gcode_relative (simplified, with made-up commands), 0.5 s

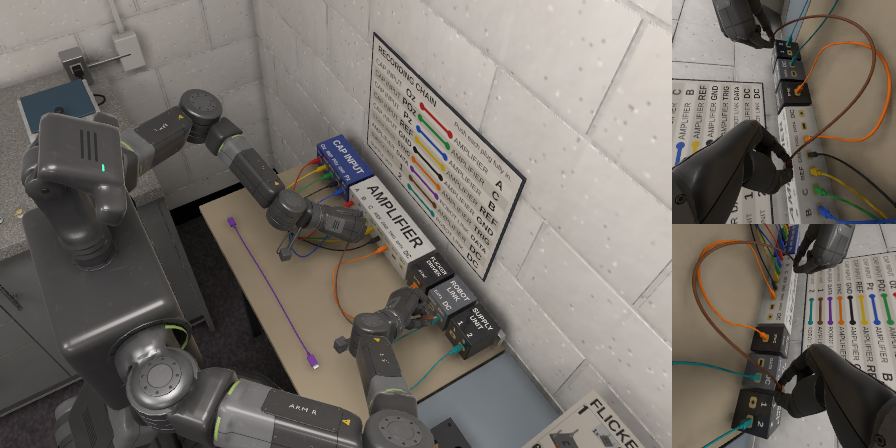R 524 -192 118, 64 -31 -70, 50 87 6, 0, tips 12 36 124, 16 57 125, 7 45 63, -10 43 56, -22 42 51. L 524 86 117, 63 32 -71, -51 86 -6, 0, tips 12 -36 124, 16 -57 126, 7 -45 63, -10 -43 56, -22 -42 51. Base. Camera 80 -592 1209, 30 52 -80, 87 -49 0

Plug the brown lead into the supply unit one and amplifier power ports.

T1 G91 G1 X19.2 Y-29.3 Z-22.3 A-0.1 B0.2 C16.4 S0.0
T2 G91 G1 X20.1 Y-74.1 Z-22.9 A-0.1 B-0.2 C-16.9 S0.0
